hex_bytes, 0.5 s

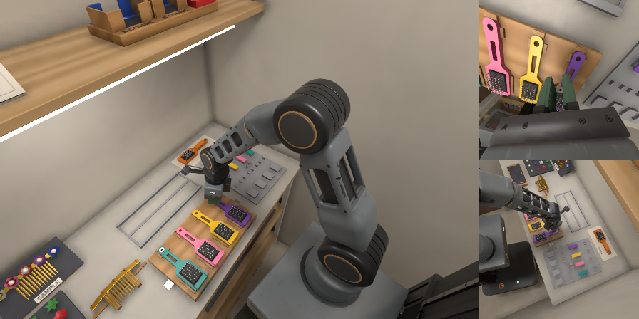R -79 669 448, -10 99 -7, 10 8 99, 14. Base. Camera 759, 0 73 68, 100 -1 0

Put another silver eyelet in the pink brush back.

B7D48F8A271F785C34FFF800800800
